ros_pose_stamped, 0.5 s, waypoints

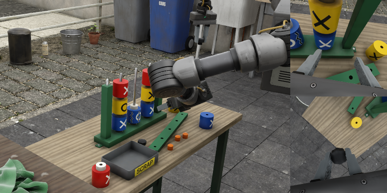R 445 -232 329, 0 0 -100, 75 66 0, 29. L 494 26 94, 72 -39 -58, -48 -88 0, 73. Base. Camera 56 1536 783, 31 -87 -38, -93 -36 6
right_pose: {position: {x: 0.4448, y: -0.2323, z: 0.3285}, orientation: {x: 0.410, y: 0.912, z: 0.000, w: 0.000}}
right_gripper: {position: 0.0293}
left_pose: {position: {x: 0.4942, y: 0.0255, z: 0.0940}, orientation: {x: 0.862, y: -0.219, z: 0.444, w: 0.112}}
left_gripper: {position: 0.0732}
base: {forward: 0.0000, left: 0.0000, turn_left: 0.000}

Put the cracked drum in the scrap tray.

right_pose: {position: {x: 0.4447, y: -0.2326, z: 0.3284}, orientation: {x: 0.410, y: 0.912, z: 0.000, w: 0.000}}
right_gripper: {position: 0.0183}
left_pose: {position: {x: 0.5611, y: 0.1218, z: 0.0965}, orientation: {x: 0.877, y: -0.132, z: 0.456, w: 0.071}}
base: {forward: -0.0001, left: 0.0000, turn_left: 0.000}
